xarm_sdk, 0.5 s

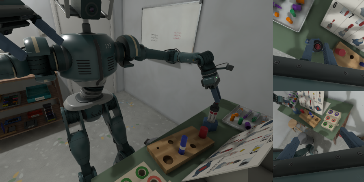R 335 -211 450, 47 57 -68, 68 -72 -13, 110. L 501 448 179, 46 14 -88, 28 -96 0, 26. Base. Camera 738 -234 496, -72 55 -43, 60 80 2
right.set_servo_cartesian([335.1, -210.9, 449.6, -169.0, -46.5, 35.6])
right.set_gripper_position(850)
left.set_servo_cartesian([500.8, 448.5, 178.6, -179.8, -28.8, 16.0])
left.set_gripper_position(204)
base.move(0.0, 0.0, 0.0)

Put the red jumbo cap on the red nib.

right.set_servo_cartesian([334.9, -211.1, 449.3, -169.0, -46.5, 35.6])
left.set_servo_cartesian([511.6, 391.9, 194.0, -179.9, -30.2, 10.1])
left.set_gripper_position(382)
